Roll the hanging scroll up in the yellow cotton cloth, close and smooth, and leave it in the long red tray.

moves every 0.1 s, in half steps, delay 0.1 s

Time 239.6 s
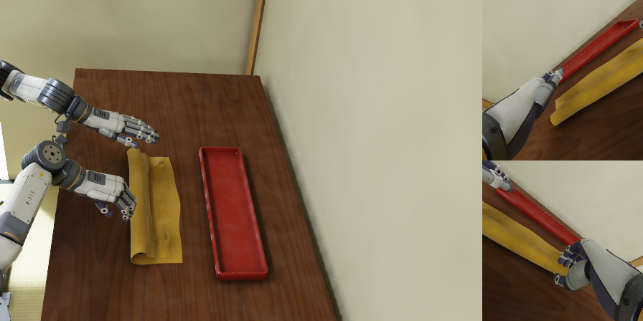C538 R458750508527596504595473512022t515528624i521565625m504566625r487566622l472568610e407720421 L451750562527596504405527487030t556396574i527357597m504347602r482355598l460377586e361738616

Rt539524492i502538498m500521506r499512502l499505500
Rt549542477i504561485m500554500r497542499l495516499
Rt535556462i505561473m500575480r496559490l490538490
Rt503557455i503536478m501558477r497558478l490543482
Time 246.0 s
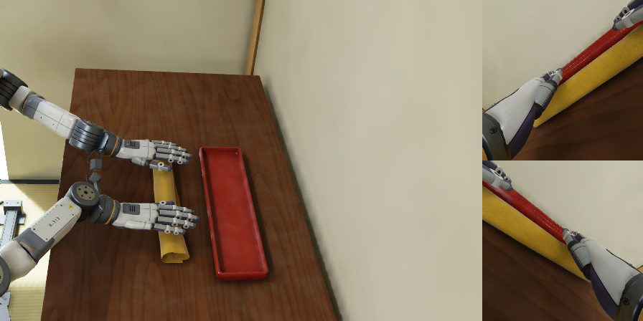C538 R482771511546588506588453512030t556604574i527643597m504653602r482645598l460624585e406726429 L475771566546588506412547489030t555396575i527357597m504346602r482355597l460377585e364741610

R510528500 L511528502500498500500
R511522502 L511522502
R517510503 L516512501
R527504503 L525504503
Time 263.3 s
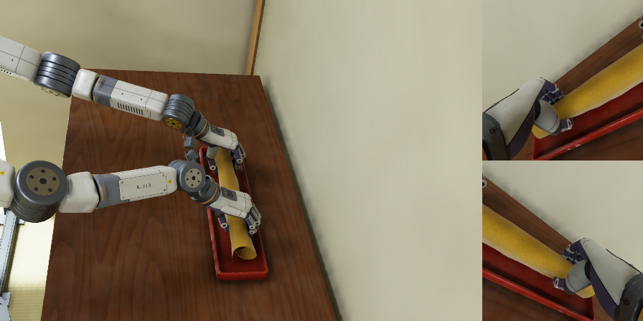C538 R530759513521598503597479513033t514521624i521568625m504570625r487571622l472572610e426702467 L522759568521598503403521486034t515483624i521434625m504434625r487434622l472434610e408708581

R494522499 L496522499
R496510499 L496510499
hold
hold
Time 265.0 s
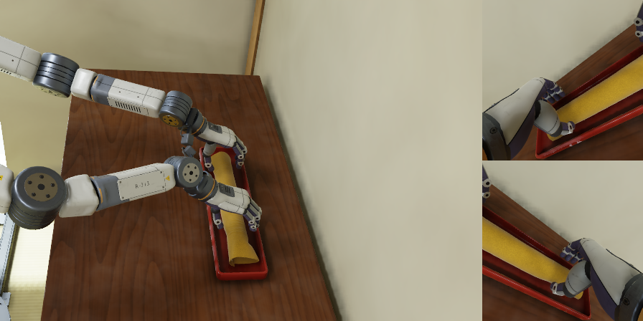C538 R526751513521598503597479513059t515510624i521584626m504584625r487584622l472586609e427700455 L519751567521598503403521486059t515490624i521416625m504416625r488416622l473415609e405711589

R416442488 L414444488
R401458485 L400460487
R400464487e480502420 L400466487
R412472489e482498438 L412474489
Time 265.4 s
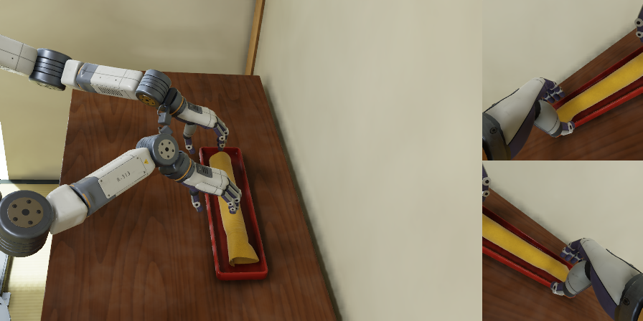C538 R509739510521598503597479513058t515510624i521584626m504584625r487584622l472586609e424701437 L501739565522598503403522486058t515490624i521417625m504416625r488416622l473415609e396717603

R431480491e485500456 L431480489
R462490495e492500477 L462490493
hold
R500502500
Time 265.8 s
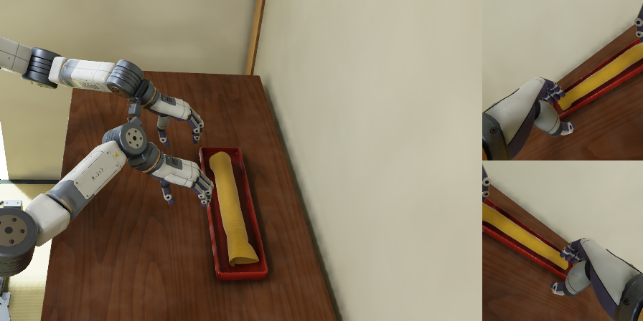C538 R497735509521598503597479513058t515510624i521584626m504584625r487584622l472586609e422701431 L489735563521598503403522486058t515490624i521417625m504416625r488416622l473415609e392719607

R500502500500500500500
hold
hold
L500500500
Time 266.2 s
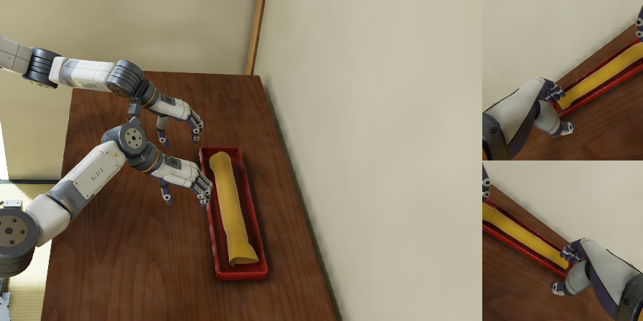C538 R497735509521598503597479513058t515510624i521584626m504584625r487584622l472586609e422701431 L489735563521598503403521486058t515490624i521417625m504416625r488416622l473415609e392719607

hold
hold
hold
hold
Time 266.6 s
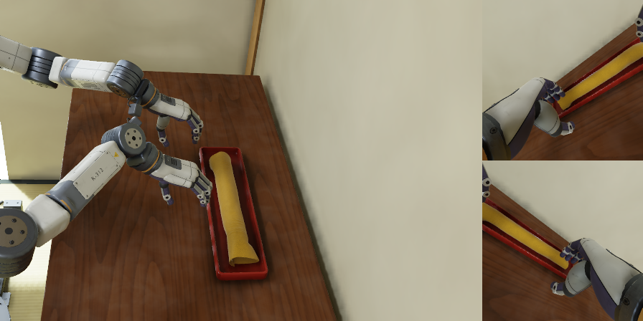C538 R497735509521598503597479513058t515510624i521584626m504584625r487584622l472586609e422701431 L489735563521598503403521486058t515490624i521417625m504416625r488416622l473415609e392719607

hold
hold
hold
hold
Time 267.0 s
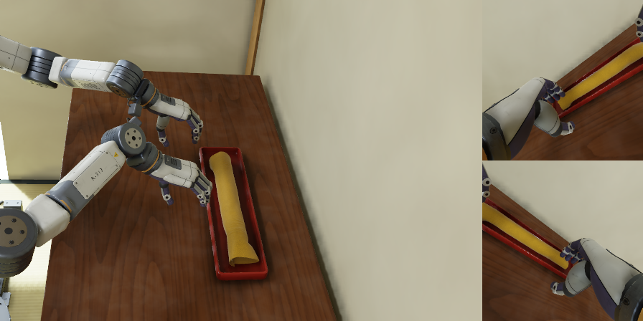C538 R497735509521598503597479513058t515510624i521584626m504584625r487584622l472586609e422701431 L489735563521598503403521486058t515490624i521417625m504416625r488416622l473415609e392719607

done
